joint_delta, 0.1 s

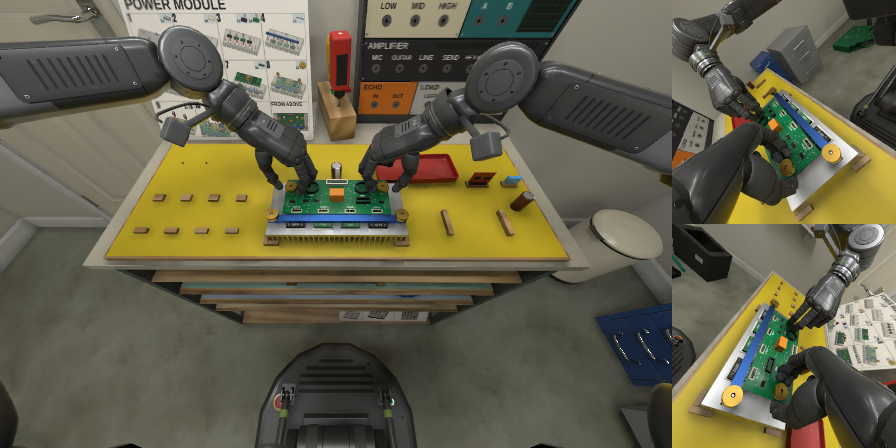R joints 111 47 -90 106 111 -61 -24, 482 -96 78, 0 -1 -100, 17 99 -1, 29, tips 15 24 125, 24 69 126, 7 69 126, -10 40 66, -22 39 59. L joints 125 40 -112 98 137 -58 -57, 483 91 76, 0 0 -100, 16 99 0, 29, tips 15 -25 125, 24 -68 125, 6 -68 125, -10 -41 66, -22 -39 59. Torso joints 149. Base. Head 0 45. Camera 181 -1 410, 54 0 -84, 0 -100 0

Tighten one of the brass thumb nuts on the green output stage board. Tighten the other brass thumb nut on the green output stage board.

R458445545397604374230499t500500500i500500500m500500500r500500500l501500500 L592523400604414670765499t500499500i500501500m500500500r500501500l500500500 B500500500
